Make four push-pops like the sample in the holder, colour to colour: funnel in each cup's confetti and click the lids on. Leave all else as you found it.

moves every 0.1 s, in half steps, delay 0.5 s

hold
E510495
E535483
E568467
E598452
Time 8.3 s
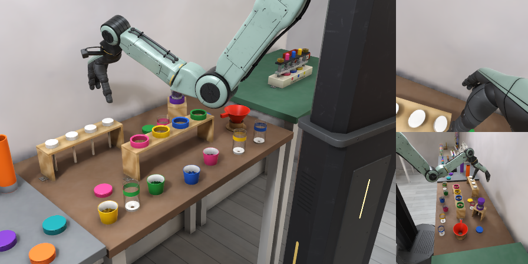C528 R421632569500600500445500584115t519487648i527625649m505626650r484626645e516604513

E616444
E615444
E596453
E562470
hold
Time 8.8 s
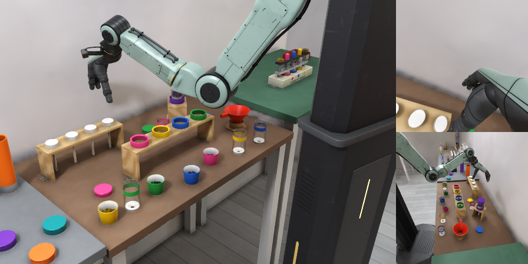C528 R421632569500600500445500584115t519487648i527625649m505626650r484626645e516604513

hold
hold
hold
hold
hold
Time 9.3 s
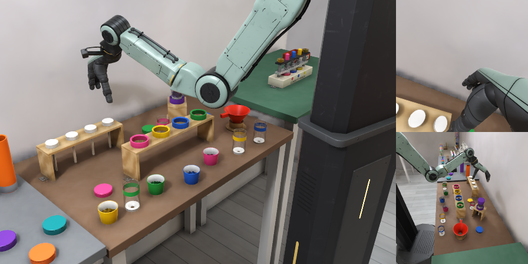C528 R421632569500600500445500584115t519487648i527625649m505626650r484626645e516604513

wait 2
Ri501500500m501500500r500482501
Ri503500500m502500500r500449490
Rm503500500r502427457
Rr503445438
Rr502477449
Rr501498476
Rr500501493
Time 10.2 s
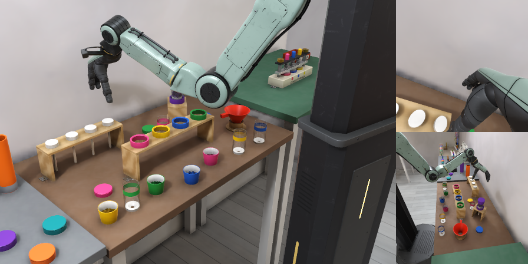C528 R421632569500600500445500584115t519487648i528625649m505626650r484622646e516604513

R501500501t500501500i500496501m500499500
R516506504500492500500t500504501i500493501m500496500r500500499
R534512509500484500500t500507501i500491500m500492500
R555520516500476500500t500509501i501490500m500490500
R569528522500468500500t500511500i501490500m500489500
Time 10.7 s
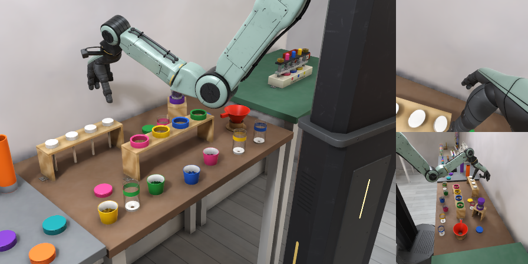C528 R421632569500600500445500584115t519487647i530625649m508626650r486548582e516604513

R575532525499464501500t500511500i500495500m500489500
R578532525500462500500t500510500i500495500m500490500
R576532523500462500500t500504500i500496500m500495500
R575532522500464500500i500499500m500499500
R576534523499464499500t500511500i500495500m500495499r500500498
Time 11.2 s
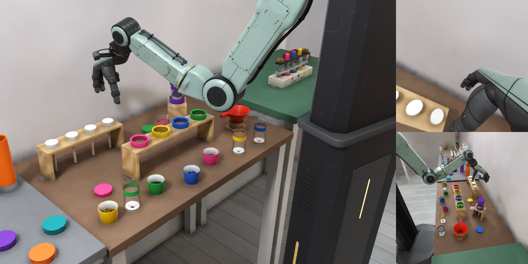C528 R428635571500600500436500577102t520494649i530614650m508618650r486548580e523607514

R575536525499464499500t500502500i500498500m500499500r501500500
R573538523500464500500t500506500i500496500m500496500r500500499
R572540522500464500500t500496500i500501500m500501501r500500501
R556536517501470499500m500501500
R537530512500478497500
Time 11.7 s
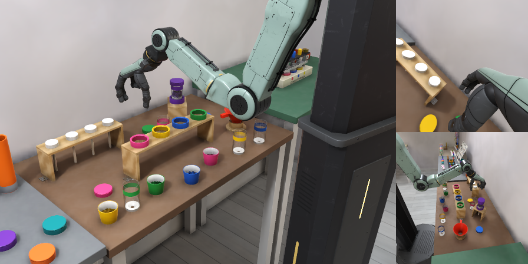C528 R450643578500600500413499549081t520506649i531606650m508606650r486548580e540613513

R520520506499488499500
R506506503500496500500
hold
hold
hold
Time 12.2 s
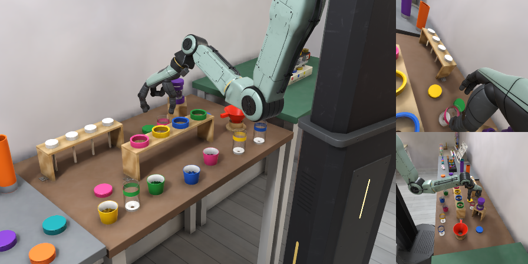C528 R469654584499600500402499517075t520510649i531603650m508603650r487548580e548615514

R499524501t500501500i500499500m500499500
R499544504t500504500i500496500m500495500
R500544503t500507500i500492500m500492500
R499530501t500510500i500490500m500490500
R500516500t500511500i500489500m500490500
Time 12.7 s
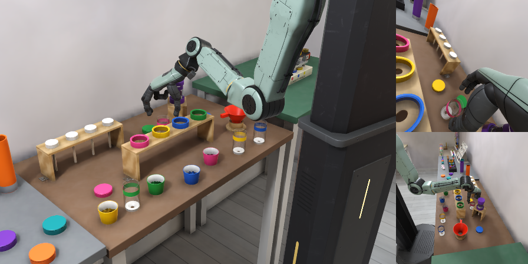C528 R471656584499600500401499512077t520508649i531604650m508604650r487548580e548615515

Rt500510500i500489500m500489500
Rt500509500i500489500m500489500
Rt500509500i500495500m500495500
Rt500504500i500495500m500495500
R499498499t500502499i500498499m500499499
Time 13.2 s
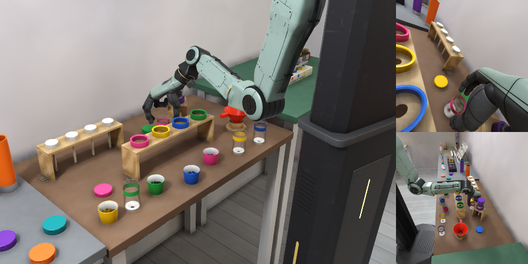C528 R471665585500600500401500512062t520515649i531596650m508596650r487548580e549615515

R500482497t500505499i499496499m500496499r500500497
R500462497t501510498i499496499m500496499r500500496
R497440489m500496499
R495424475t501511498i500494499m500494499r500500497
R490422459499500499500m500494498r500500497
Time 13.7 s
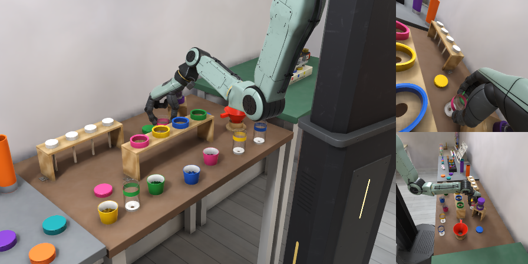C528 R471665585500600500401500512041t520525649i531585650m508585650r487548580e549615514

R488426445i499493499r500500497
R485432431i499494499r500501497
R484438424r500501497
R482446419
R482454416r500501497
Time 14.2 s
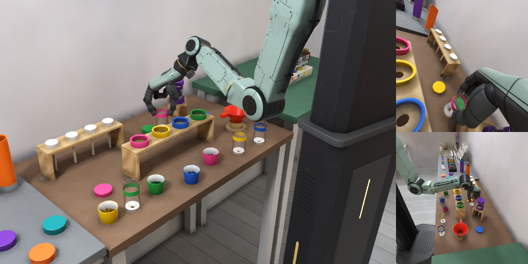C528 R471653582499600501401499512039t520525649i531584650m508584650r487549576e548615514

R479462414
R479468411
R479476408r500501498
R479484408
R481502412
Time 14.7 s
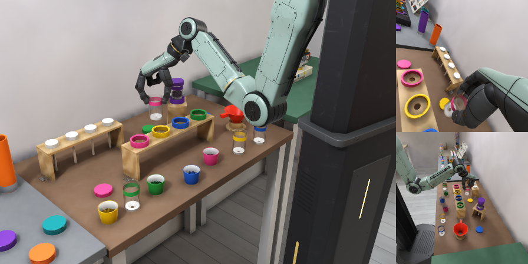C528 R466634563500600501401500512039t520525649i531583650m508584650r487550571e549616508

R482516422
R489528449
R496528479
R500518494t500509498i499495499m500495499
R500506500t500508499i499496499m500496499
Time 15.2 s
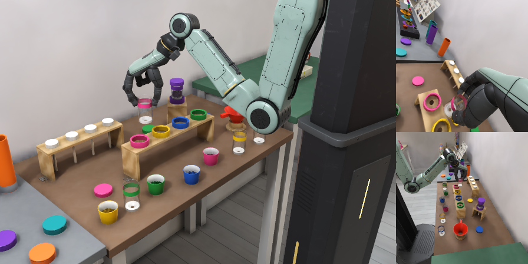C528 R461626538500600500401500512039t520525649i531583650m508584650r487551567e551617500

Rr500500501
hold
hold
R500508500
R500518500501500501500
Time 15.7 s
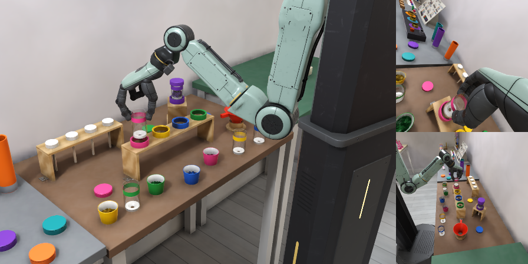C528 R458632525500600500401500512039t520525649i531583650m508584650r487551567e556618496

R500518500
R500516500
R500516500
R500516500
R500514500
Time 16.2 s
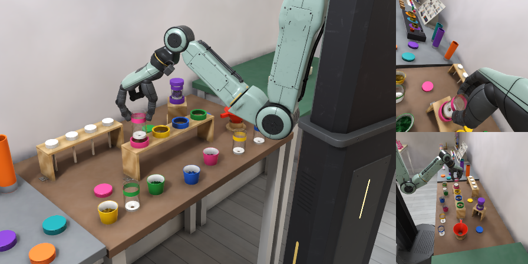C528 R458633525500600500401500512040t520525649i531583650m508584650r487551568e556618495

R500512500
hold
R500502500
hold
hold
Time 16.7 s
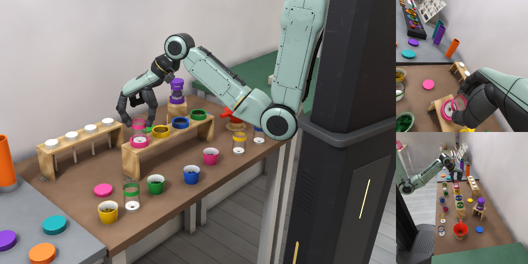C528 R458638526500600500401500512040t520525649i531583650m508584650r487551568e559618494

Rt501507499i500497499m500497499
Rt500502500i500499500m500499500
Rt500499500i500501500m500501500
hold
Rt500499500i500501500m500501500
R500498500t500499500i500501500m500501500
R500486500t500497500i500503500m500503500
R500474500t500494500i500508500m500508500r500499503
R500470500t500493500i500510500m500510500r500499506
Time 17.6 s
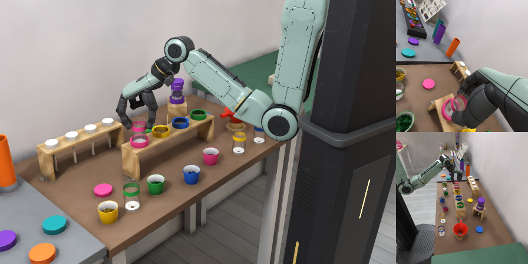C528 R458639526500600500401499512042t520523649i531584650m508585650r487551568e560618494

R500470500t500496500r500499506
R500482500r500499507
Rr500499505
Rr500499504
hold
R500498500
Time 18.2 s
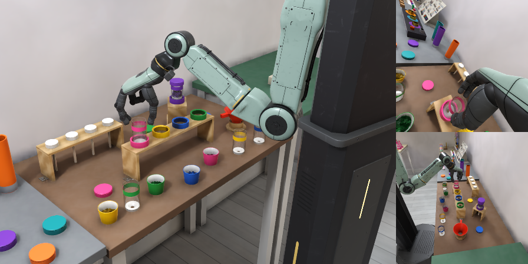C528 R458635526499600501401499512056t519518649i531592650m508593650r487550571e558618495

R500490500r500500501e499492501
R500476500e500476500
R500462500e500462500
R500452500e496458501
R500452500e494460503
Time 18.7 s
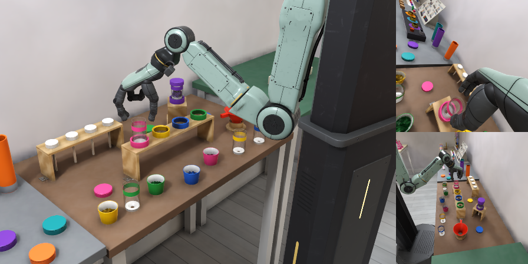C528 R458632526500600500401499512061t519516649i531595650m508596650r487549579e557618495

R500458500e499460501
R500460500e500460500
R500462500e500460500
R500460500e500460500
R500466500e504460499
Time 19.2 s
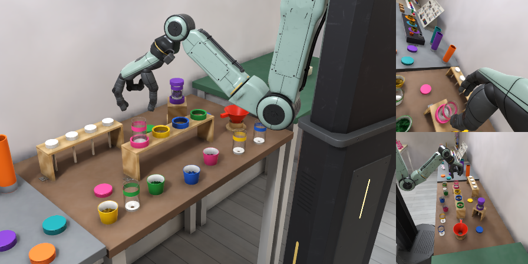C528 R458623526499600501401499512061t519516649i531595650m508596650r487549580e556611496

R500480500e507466496
hold
hold
hold
hold
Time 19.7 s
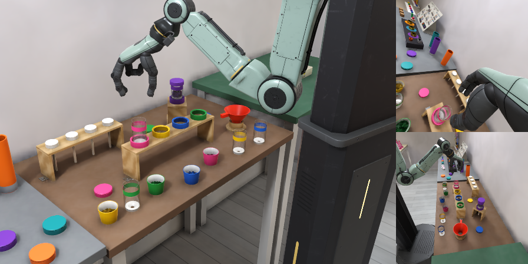C528 R458611526499600501401499512061t519516649i531595650m508596650r487549580e556600496

hold
R500512486t500497500i500504500m500503500
R500526469t500494500i500507500m500506500
R500544452t500492500i500508500m500508500
R499558436
R499568428
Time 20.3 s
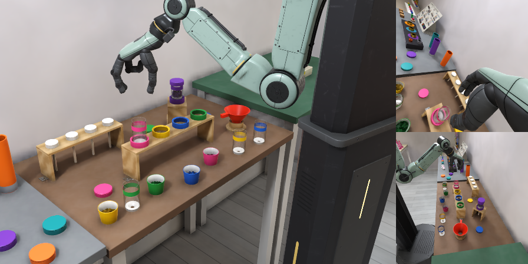C528 R458610526500600500401499512061t519516649i531595650m508596650r487549580e557595495

R501570426
R501570426
R501570426
R499572428
R499574428
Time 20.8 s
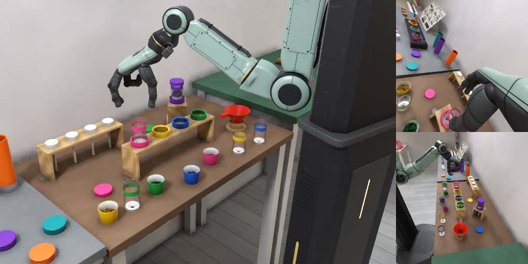C528 R458619515500600501401500512076t519509649i531603650m508604650r487549580e564595492

R499572431
R499566439497500500500
R499552456
R499536473
R500518489
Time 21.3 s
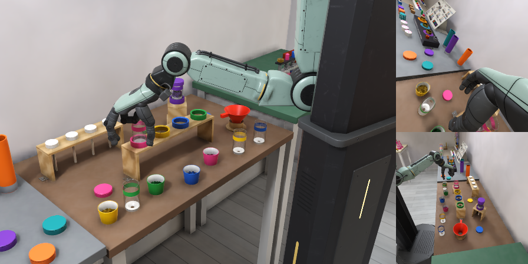C528 R458639495500600501401500512077t519508649i531604650m508605650r487549580e573595492

hold
R501500501
hold
hold
hold
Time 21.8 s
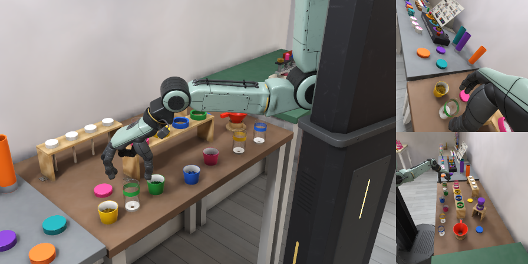C528 R458655481500600500401500512077t519508649i531604650m508605650r487549580e573595494

R500522500t500503500i500497500m500496500
R499544501t500507500i500493500m500493500
R499542501t500510500i500490500m500490500
R500530500t500511500i500489500m500490500
R500516500t500510500i500489500m500489500
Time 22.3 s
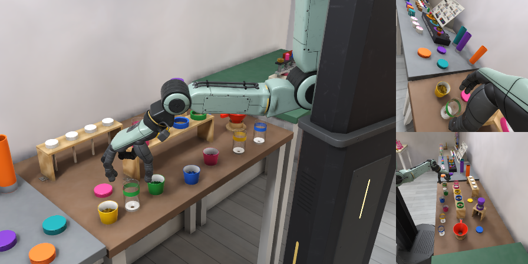C528 R458656480500600500401500512077t519508649i531604650m508605650r487549580e573595494

Rt500509500i500489500m500489500
Rt500509500i500493500m500489500
Rt500509500i500495500m500495500
Rt500501499i500499500m500499499
R500496500t500505498i499497499m500498498r500500498
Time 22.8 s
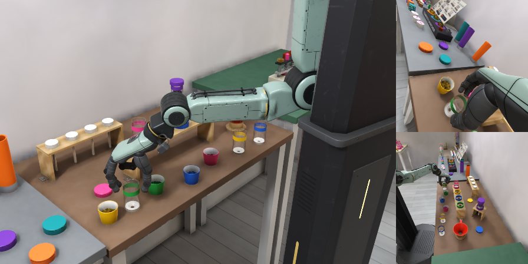C528 R458665480500600500401500512054t519519649i531592650m508593650r487549580e572595494

R501478501t501508498i499495499m499495498r500500496
R501454501t501510498
R503428506500504500500m500495499r500500496
R506410511500506500500t500508499r500500497
R510402521501508499500t500508499r500500497
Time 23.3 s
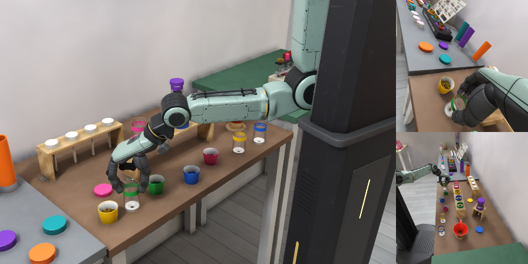C528 R457665480500600500401500512041t520524649i531584650m509585650r487549580e572595494

R514400531501508499500t500509499i500495499m500494499r500501497
R521404544500508500500t500511499r500501497
R528412557499508499500t500511498r500501497
R533424571500508497500r500501497
R536436579501508499500i499495499
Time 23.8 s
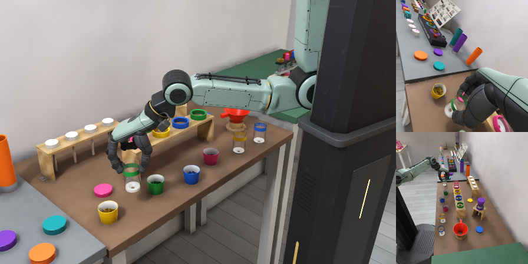C528 R459647482499600500401499515039t520525649i531583650m508584650r487549574e574595494

R539450582501508499500
R540460587501508499500r500501499
R540470587501508499500
R540480587501506499500
R540488587501506499500
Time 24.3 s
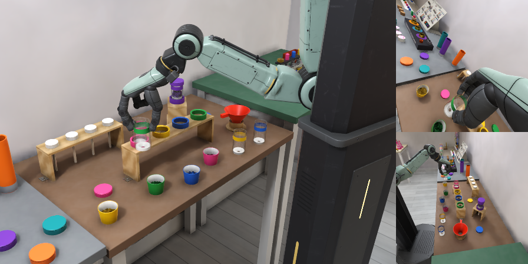C528 R466623498499600499403500523039t519525649i531583650m508584650r487550569e577594492

R540494587501508499500
R540500587501508499500
R540504587501508499500
R542508588501508499500
R543516589501508499500
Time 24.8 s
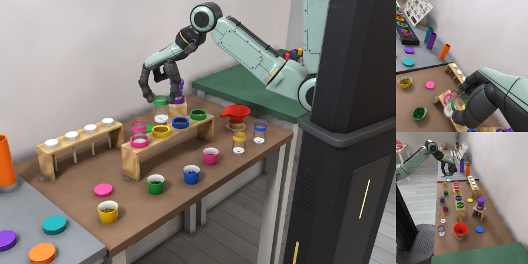C528 R477614521499600499404500529039t519525649i531583650m508584650r487552568e579594486

R545522594501508499500
R545530596501508499500
R543536592501508499500
R540544584501508499500
R535550575501508499500
